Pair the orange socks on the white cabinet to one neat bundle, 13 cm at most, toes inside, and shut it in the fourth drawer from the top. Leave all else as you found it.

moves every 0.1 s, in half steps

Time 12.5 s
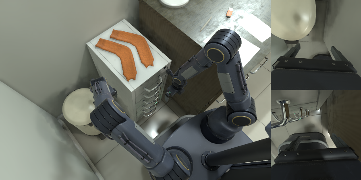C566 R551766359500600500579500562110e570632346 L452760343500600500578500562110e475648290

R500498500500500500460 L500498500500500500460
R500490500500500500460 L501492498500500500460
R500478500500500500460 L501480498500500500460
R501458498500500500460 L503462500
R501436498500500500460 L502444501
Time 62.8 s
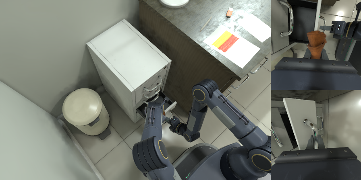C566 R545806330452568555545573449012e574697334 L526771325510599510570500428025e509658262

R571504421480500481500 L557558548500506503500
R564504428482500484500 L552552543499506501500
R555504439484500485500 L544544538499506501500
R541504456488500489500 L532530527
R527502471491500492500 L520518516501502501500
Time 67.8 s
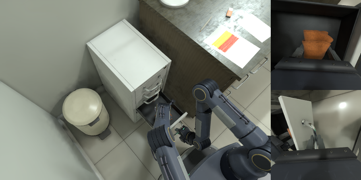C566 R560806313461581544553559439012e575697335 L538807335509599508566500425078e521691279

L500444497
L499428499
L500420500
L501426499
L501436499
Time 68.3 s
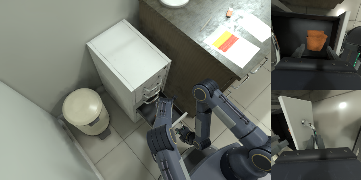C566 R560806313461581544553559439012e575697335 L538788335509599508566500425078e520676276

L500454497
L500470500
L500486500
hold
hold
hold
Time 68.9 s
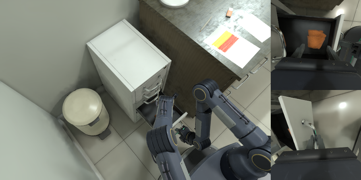C566 R560806313461581544553559439012e575697335 L538783335509599508566500425078e520671274

R497502506500500500500 L500486497
R492502512501500501500 L498474493
R481502523506500503500 L495456487
R470500535510500507500 L491444481
R459500550513500512500e497502497 L481436468
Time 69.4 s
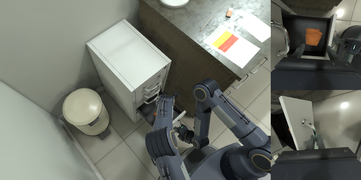C566 R556806316460579546552561441012e575696335 L537774333509599508566500425078e518664271

R451500558515500514500 L470436456
R446498564519500515500 L463440443
R444498566520500516500 L458448434
R443498567522500518500 L455452431
R441496569522500518500 L454452429
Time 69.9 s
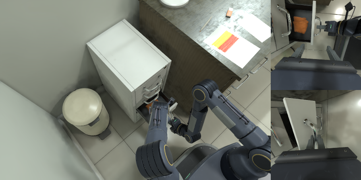C566 R543806332450565557543576451012e574698334 L527759317509599508566500425078e511648256

R440496570520500516500 L454454432
R440496570518500516500 L457458435
R441496569515500514500e493518493 L467466447
R444496566513500509500 L476474461
R445498561509500505500 L484484477
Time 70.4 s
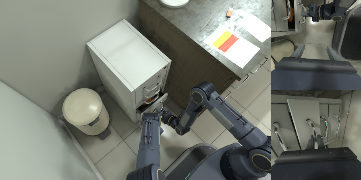C566 R527805350443549566532587463012e573702333 L516749302509599508566500425078e505638239

R455498551504498504500 L492492488
R467498538503498503500
R478498526
R486498515
R493498507
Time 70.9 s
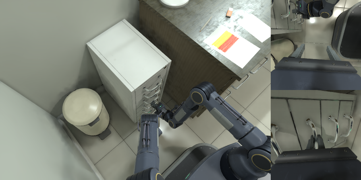C566 R519805359442547566531588464012e573703334 L515748301509599508566500425078e505638237

hold
hold
hold
hold
R500498500500500500500
hold
hold
hold
R500498500500500500522
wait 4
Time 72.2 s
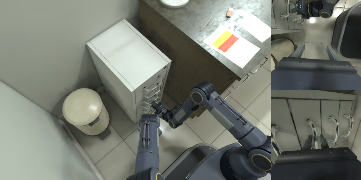C566 R519805359442547566531588464034e573703334 L515748301509599508566500425078e505638238

hold
R503496497
R508492491
R516484480
R530474465
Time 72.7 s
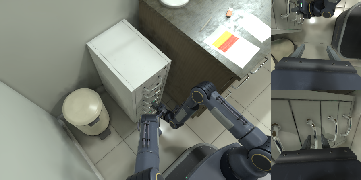C566 R520804358442547566531588464034e574701334 L515748301509599508566500425078e505638238

R539466455
R542464452
R539466455
R529476466
R516486480
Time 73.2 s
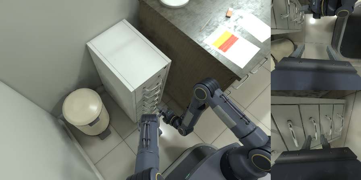C566 R531795346442547566531588464034e575695335 L515748301509599508566500425078e505638238

R508494491
hold
R500498500
hold
hold
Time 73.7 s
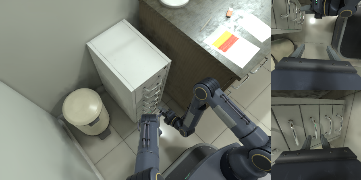C566 R532794345442547566531588464034e575694335 L515748301509599508566500425078e505638238

hold
hold
hold
hold
hold
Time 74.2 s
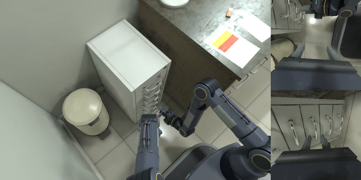C566 R532794345442547566531588464034e575694335 L515748301509599508566500425078e505638238

done
